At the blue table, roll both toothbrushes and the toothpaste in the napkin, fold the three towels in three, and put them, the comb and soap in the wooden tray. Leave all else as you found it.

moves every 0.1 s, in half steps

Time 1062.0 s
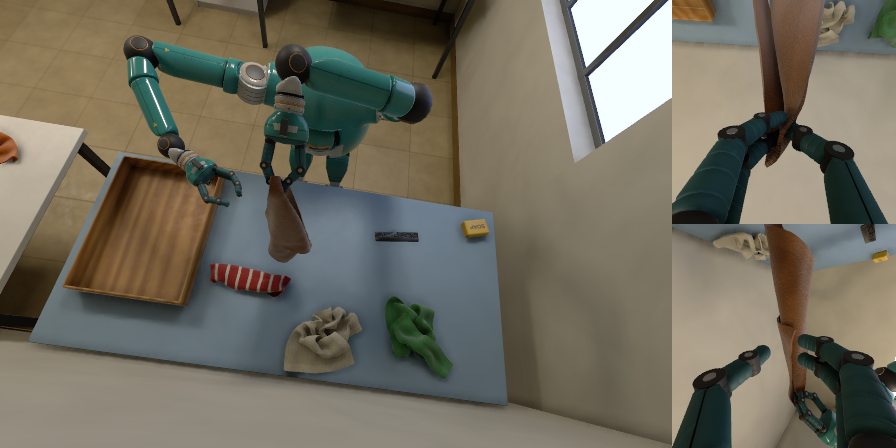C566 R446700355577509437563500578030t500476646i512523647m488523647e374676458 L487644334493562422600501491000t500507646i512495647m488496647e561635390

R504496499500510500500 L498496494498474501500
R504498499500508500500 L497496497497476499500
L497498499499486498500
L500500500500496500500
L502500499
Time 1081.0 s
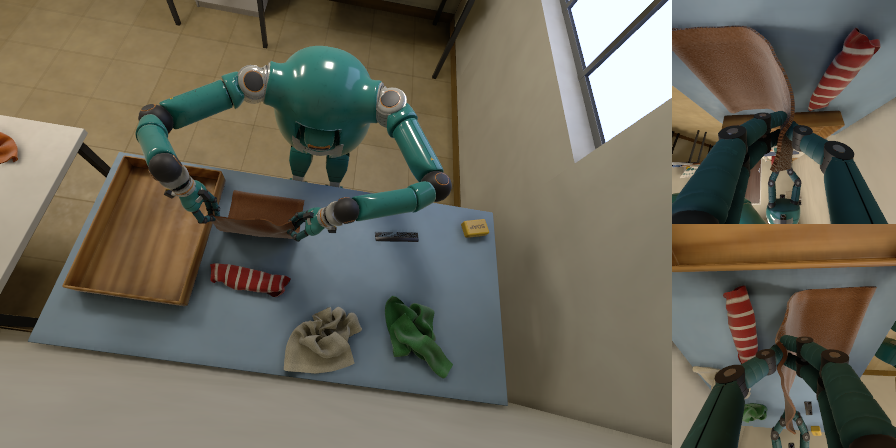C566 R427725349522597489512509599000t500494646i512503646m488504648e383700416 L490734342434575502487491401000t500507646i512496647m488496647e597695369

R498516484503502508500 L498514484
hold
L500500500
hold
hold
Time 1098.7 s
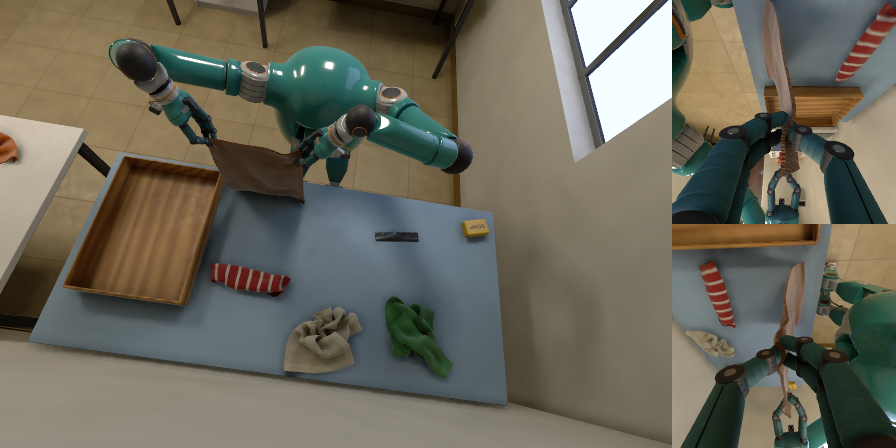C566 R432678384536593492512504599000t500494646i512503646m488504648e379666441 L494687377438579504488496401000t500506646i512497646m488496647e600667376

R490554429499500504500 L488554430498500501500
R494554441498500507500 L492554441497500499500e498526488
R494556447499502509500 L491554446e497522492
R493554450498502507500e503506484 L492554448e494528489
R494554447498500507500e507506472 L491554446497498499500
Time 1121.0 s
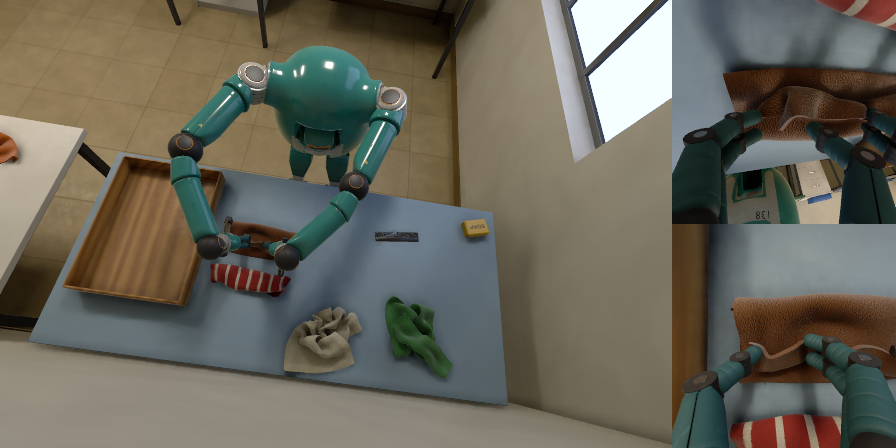C566 R438763345508590543599498487050t500465645i512531647m488533647e411695389 L480764340483588545402480502051t500535646i512467647m488467647e537705371

R494500500t500498500 L508502497m500498500
R492500501 L505500496
R492502501i500501500 L506500498
R493502498 L508500497
R493500498 L509502497
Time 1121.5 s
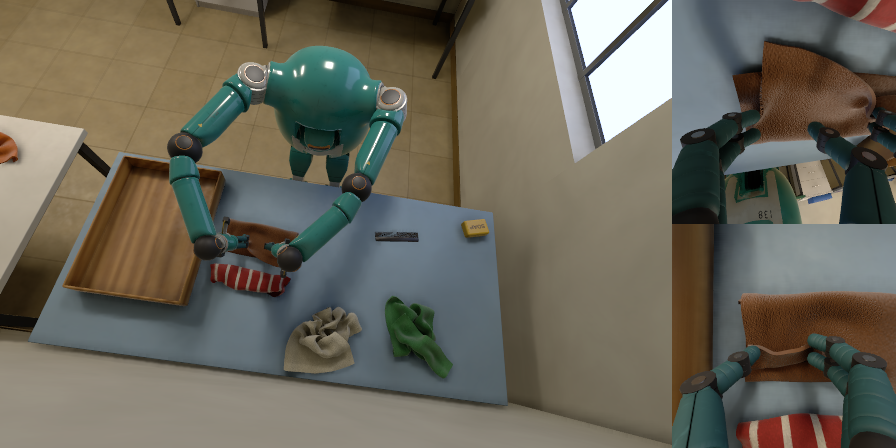C566 R436764345508590543599498487052t500465645i512534647m488534647e411695389 L482764339483588545402480502052t500535646i512466646m488466647e539705370

R493500498 L508502497
R491502499 L508502497
R491502499 L508502497
R491500499 L507500495
R494500500 L507500495
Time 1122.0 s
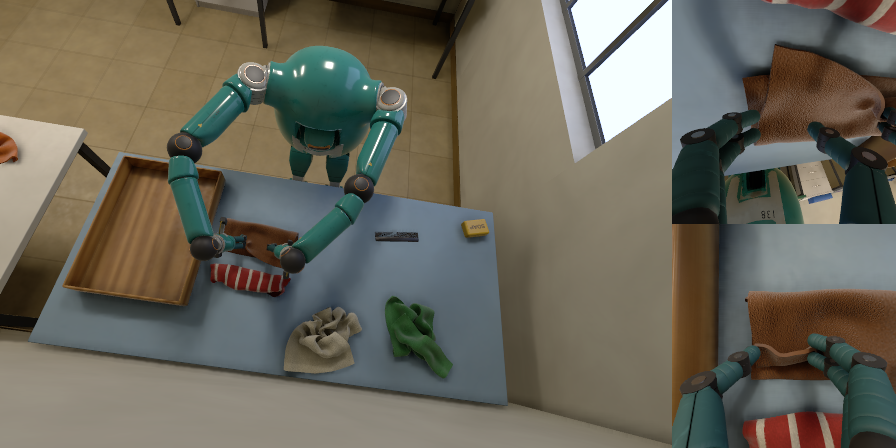C566 R434764345508590543599498487052t500465645i512534647m488534647e410696390 L484765338483588545402480502052t500535646i512466646m488466647e541705369

hold
hold
hold
hold
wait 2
R499490498497500499500 L504482499492498503500
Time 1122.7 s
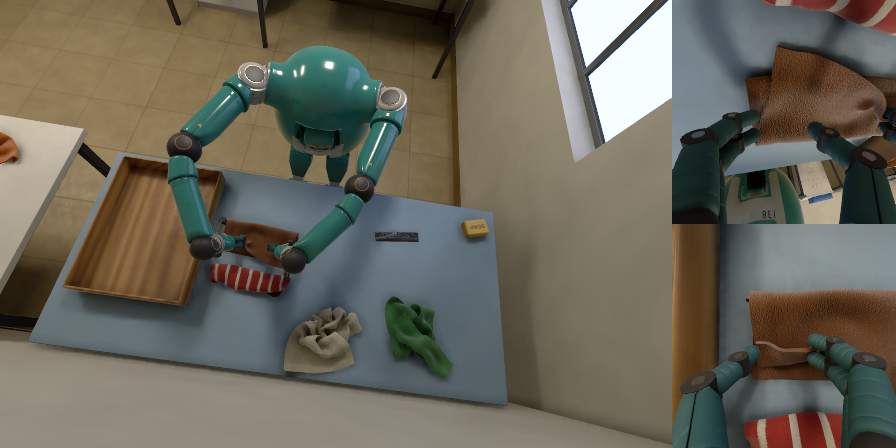C566 R434764345508590543599498487052t500465645i512534647m488534647e410696390 L484765338483588545402480502052t500535646i512466646m488466647e541705369

R499480498494500500500 L509462497483498506500
R499472498490500501500 L516448497479498507500
R499472498491500503500 L514446497481500507500
R499476498492500503500 L509450497480500505500
R499480498492500501500 L508462497480498505500
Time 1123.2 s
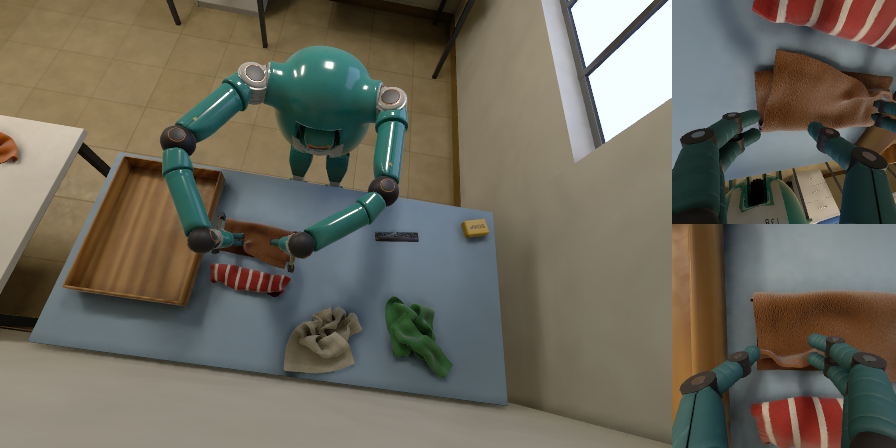C566 R434757344506593536599498487052t500465645i512534647m488534647e406691392 L487752336479594528403476506052t500535646i512466646m488466647e559698364

R500488500 L506478500
R500496500
hold
hold
hold
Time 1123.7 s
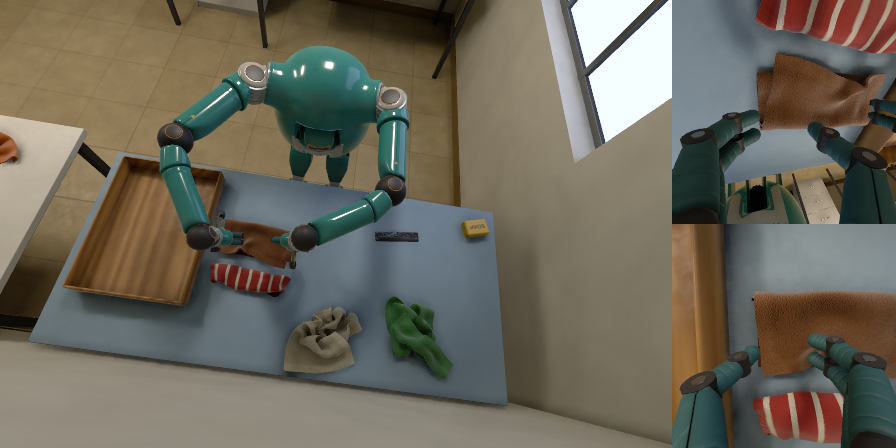C566 R434756344506594534599498487052t500465645i512534647m488534647e405690393 L488750336477594524403475506052t500535646i512466646m488466647e563696364

L500500500
hold
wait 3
L502516482490502491500
L503530465480502479500
L504538456478502474500
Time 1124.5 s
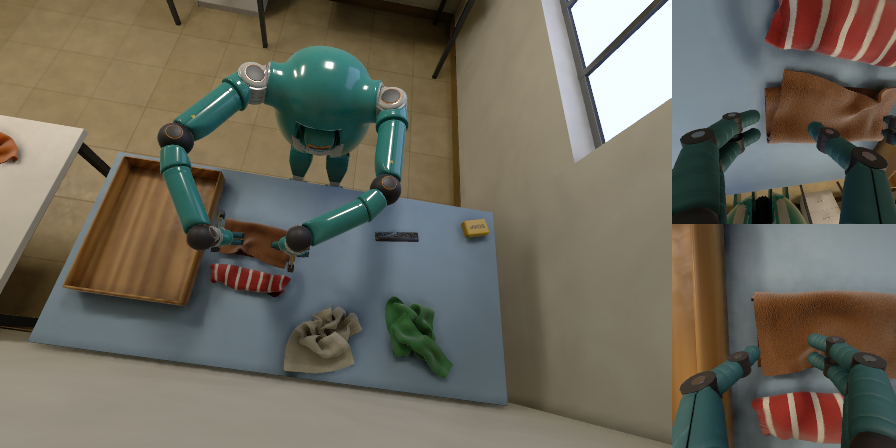C566 R434756344506594534599498487052t500465645i512534647m488534647e405690393 L488753332485597517402483508052t500535646i512466646m488466647e559696364

L506542456478502474500
L504544463476504474500
L503544471479504476500
L500540483486502484500
L499538492
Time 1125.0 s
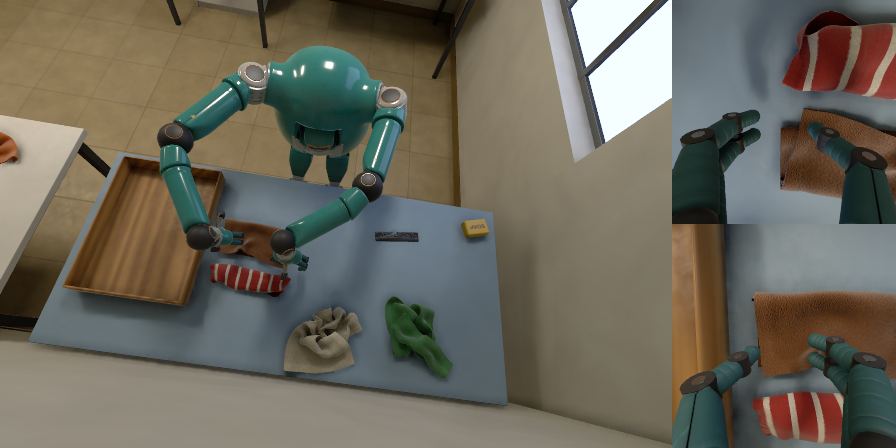C566 R434756344506594534599498487052t500465645i512534647m488534647e405690393 L490766323507600500401507512052t500535646i512466646m488466647e546698367

L499534498
L500530500
L500524500
L500516500
L500510500
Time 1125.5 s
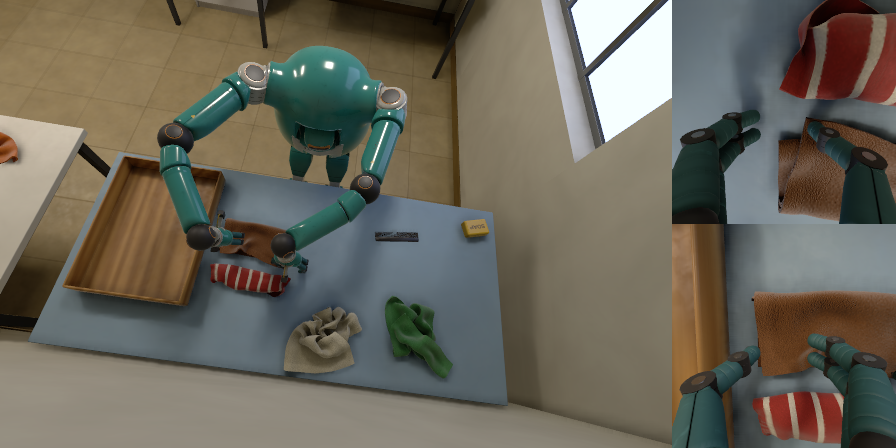C566 R434756344506594534599498487052t500465645i512534647m488534647e405690393 L490772323507600500401507512052t500535646i512466646m488466647e545702367

L500508500
L500506500
hold
L500504500
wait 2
L506504500
L513504502
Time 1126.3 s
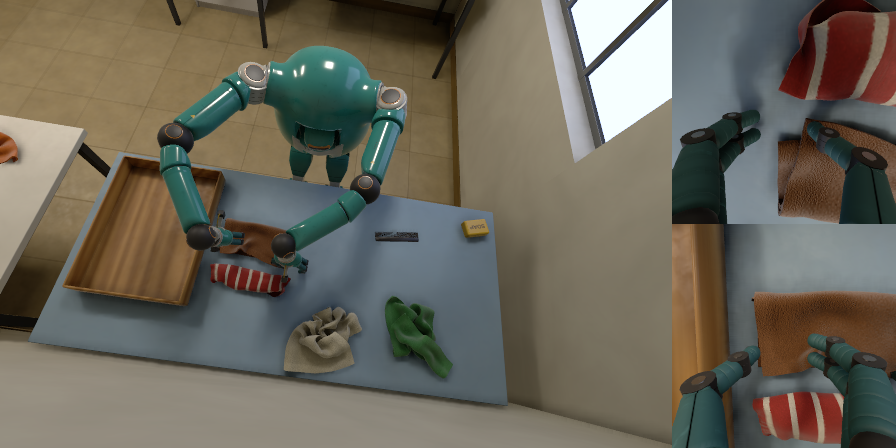C566 R434756344506594534599498487052t500465645i512534647m488534647e405690393 L490773323507600499401507512052t500535645i512466646m488466647e545702367

L520504502
L522504503
L522504503
L522504501
L519504500
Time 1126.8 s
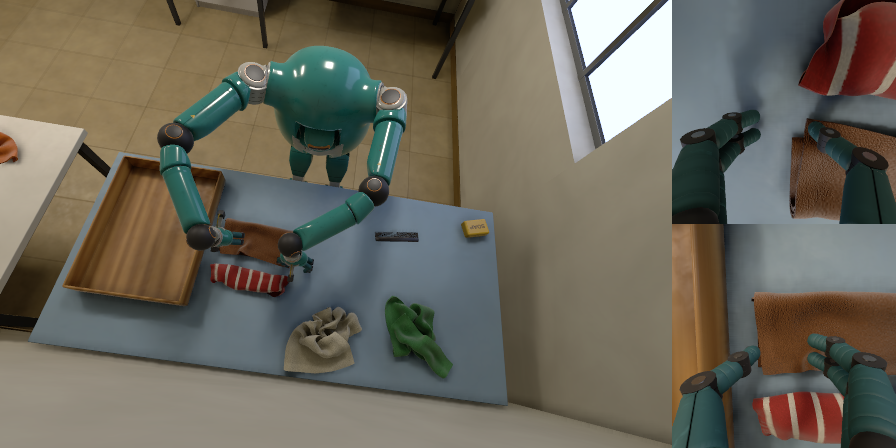C566 R434756344507594534599498487052t500465645i512534647m488534647e405690393 L495773323507600499401507512053t500536646i512466646m488466647e552701366

L515504501
L509504501t500499500
hold
hold
R501486497 L504480501t500498500
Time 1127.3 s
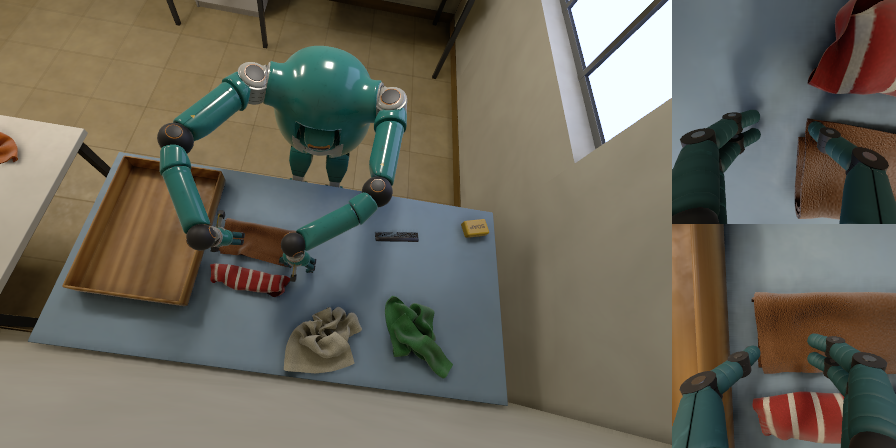C566 R434756344507594534599498487052t500465645i512534647m488534647e405690393 L497773324506600499401507512053t500536646i512466646m488466647e554701365

R504470494498498501500 L504456501499500498500
R506464494490490501500 L499442498490500501500t500499500
R509466495482482502500e488468515 L500446500482500504500e532456495
R511466494478478504500 L499446498479500505500t500501500e535454496
R514466493480476503500 L498448494479500505500
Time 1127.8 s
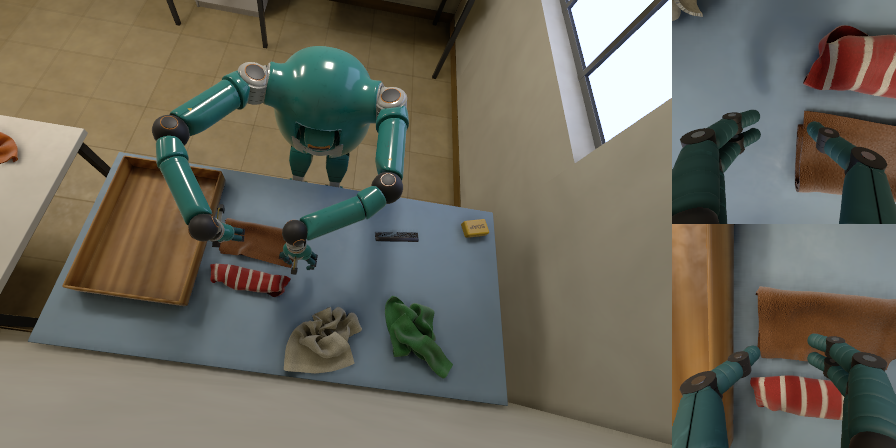C566 R436747342502597523600499499052t500465645i512534647m488534647e404683395 L497759323504599488401506512051t500535646i512466646m488466647e560691364

R516466490479476501500 L499446490479500505500
R515466488477478502500 L497448486479502505500
R516466490477478502500 L497450486479502505500
R518468490478476504500 L495452487479500507500
R518468490478476504500 L495452485479500507500
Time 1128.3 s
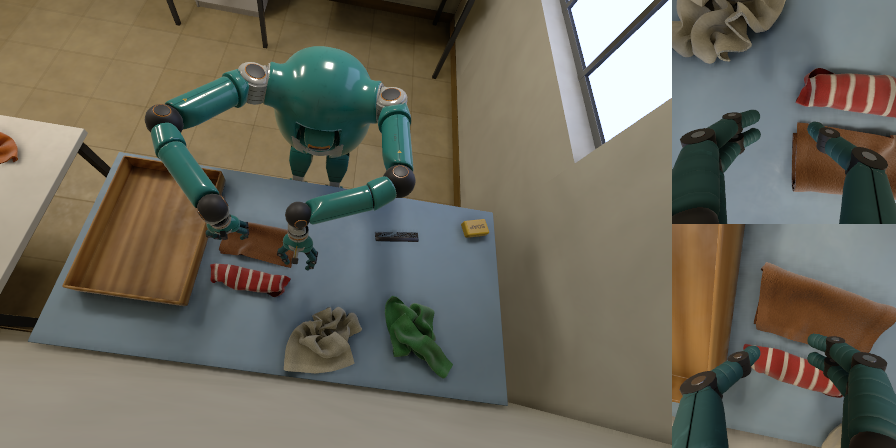C566 R440738338496600502598503521052t500465645i512534647m488534647e401678399 L496745319499594467401503511052t500535646i512466646m488466647e566683365

R518472490479478501500 L497456486479502505500
R516476490479478501500 L497462486479500505500
R514478491478476504500e488484515 L496468489479500505500
R511480494478476504500e486484520 L497470491477500506500
R508484497479480501500 L500476494479502505500
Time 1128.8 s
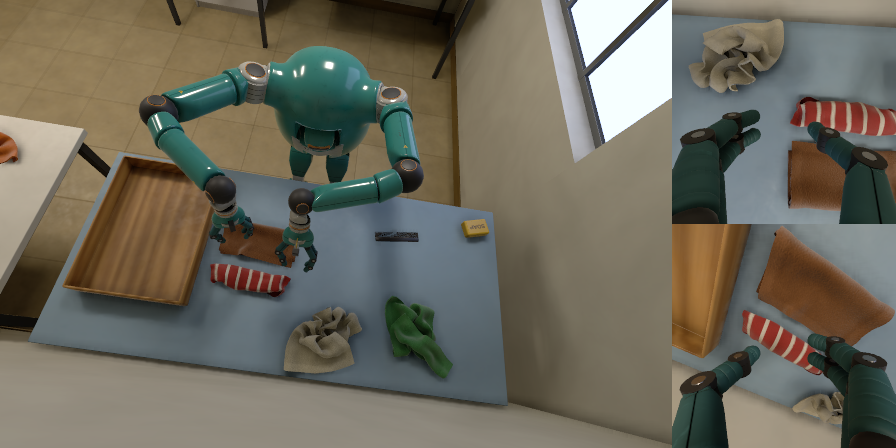C566 R444730335496598480590512541052t500465645i512534647m488534647e398674403 L495734315494585448401500511052t500535646i512466646m488466647e570677366

R504494499487488500500 L499490498488502502500
L499498498
hold
hold
hold
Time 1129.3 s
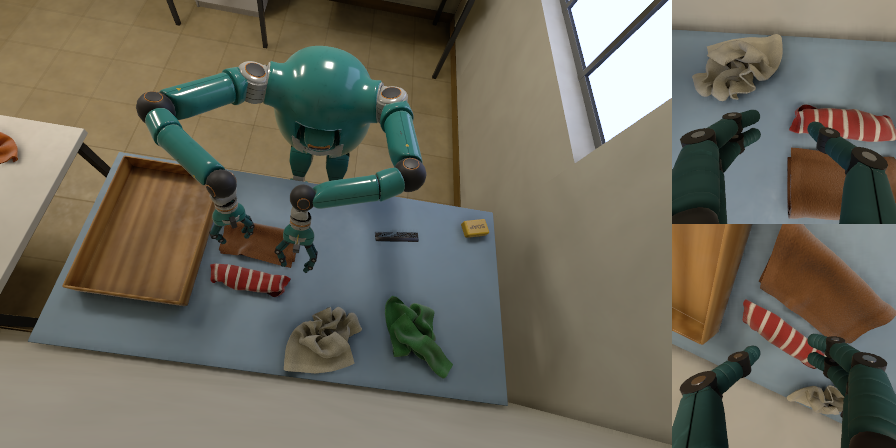C566 R445730335497597474588515545052t500465645i512534647m488534647e396674405 L495732314493582443401500512052t500535646i512466646m488466647e571676366

B502504500
B506509500
R503500497 B511516500
B516522500
B520527500
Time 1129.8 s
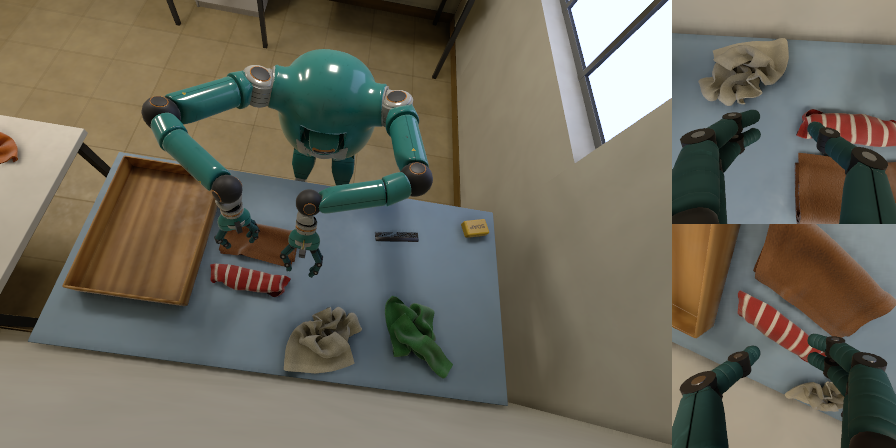C566 R450729330497597474588514545052t500465645i512534647m488534647e402674400 L500732309493582443401500512052t500535646i512466646m488466647e576676361

B522530500
R502500499 B523533500
B524534500
B524533500
B523532500
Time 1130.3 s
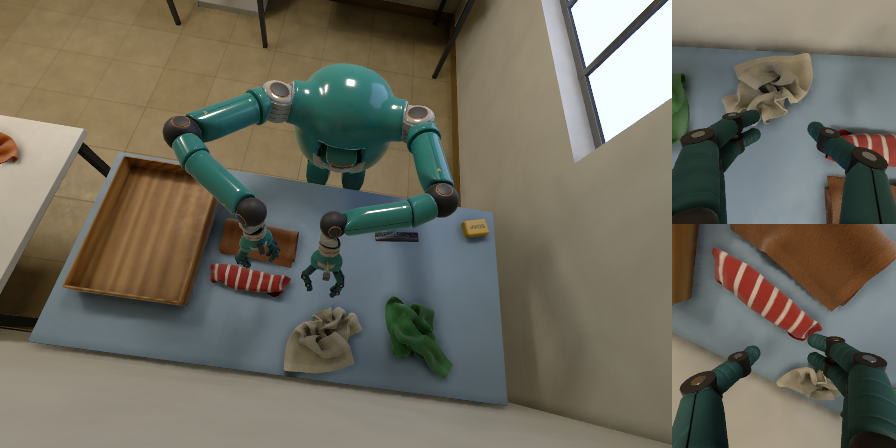C566 R467729315497597475588515545052t500465645i512534647m488534647e418674385 L517732294493582443401500512052t500535646i512466646m488466647e593676346

B521529500
B518525500
B514520500
B510514500
B506507500
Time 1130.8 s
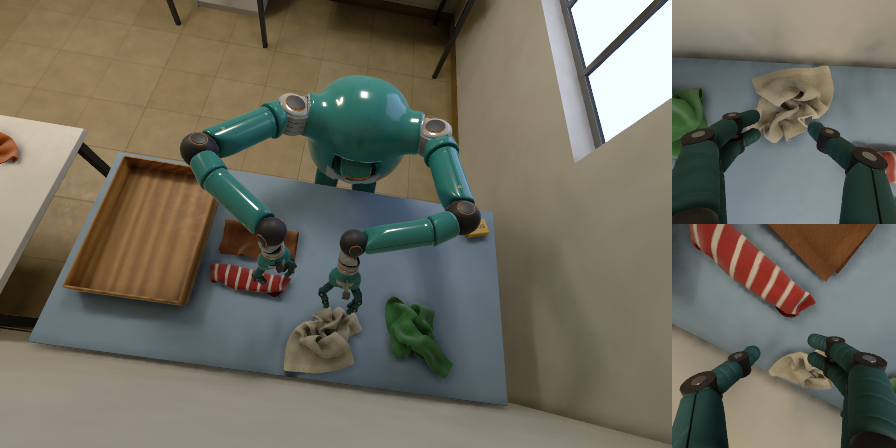C566 R479730304497597475588515545052t500465645i512534647m488534647e430674374 L529732283493582444401500512052t500535646i512466646m488466647e604676335

hold
hold
hold
hold
hold
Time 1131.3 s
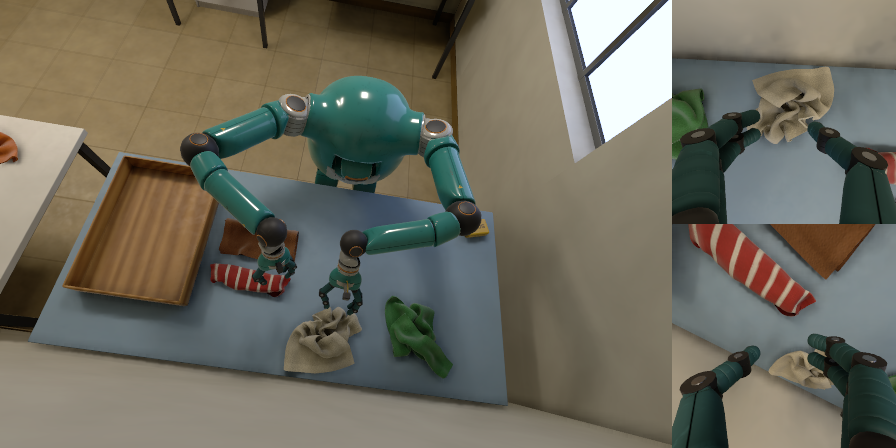C566 R479729304497597475588515545052t500465645i512534647m488534647e430674374 L528732283493582443401500512052t500535646i512466646m488466647e604676335

hold
hold
R504502501498504501500t500503500i500497500m500496500 L508496504508496510500t500497500i500503500m500503500
R510504499497506499500m500497500 L515494507515492518500t500488500i500512500m500512500
R513506500497508499500t500510498i500492499m500492499 L522492509516490522500t500491500i500508500m500508500
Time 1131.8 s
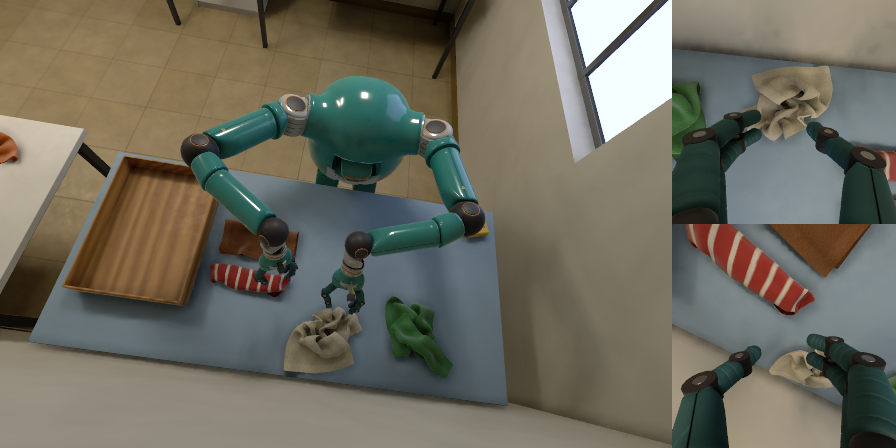C566 R480730304497596474589515543049t500467646i512532647m488532647e431674373 L530732284489585448401493509045t500532646i512469647m488469647e608677335

R513506500497508499500t500504499i500497499m500497499 L522490509517490524500t500494499i500505499m500505499
R513506500498508501500t500511498i500492499m500491499 L523490511517492524500t500497500i500502500m500503500
R513506500498508501500t500497501i500502500m500502500 L523492511516492522500t500495499i500503499m500504499
R515508499497508499500i500502501 L527492510516490522500t500488496i500509498m500510498
R515508499497508499500i500504501 L527490512518490521500t500499500i500501500m500501500
